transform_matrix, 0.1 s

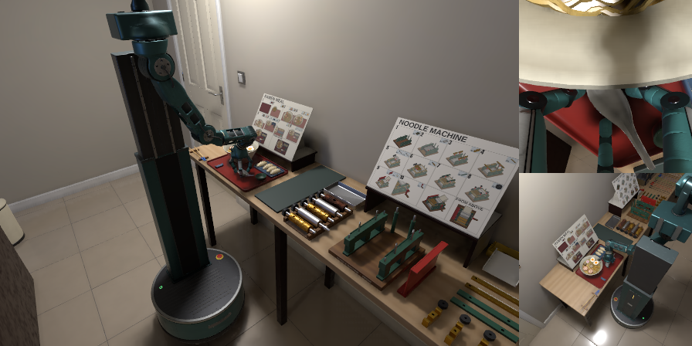R -5 367 25, 3 0 -100, 90 44 3, 59, tips 0 -38 152, 33 19 153, -33 19 153. Base. Camera 1233 -346 836, -72 48 -50, 58 81 -5
matrix: -0.435 0.900 0.034 -0.005 0.900 0.435 -0.003 0.367 -0.018 0.030 -0.999 0.025; gripper: 0.059; thumb: 0.000 -0.038 0.152; index: 0.033 0.019 0.153; middle: -0.033 0.019 0.153
base: 0.000 0.000 0.000

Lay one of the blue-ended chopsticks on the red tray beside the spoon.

matrix: -0.419 0.907 0.036 -0.005 0.908 0.419 0.002 0.368 -0.013 0.033 -0.999 0.042; gripper: 0.058; thumb: 0.000 -0.037 0.152; index: 0.031 0.018 0.153; middle: -0.031 0.018 0.153
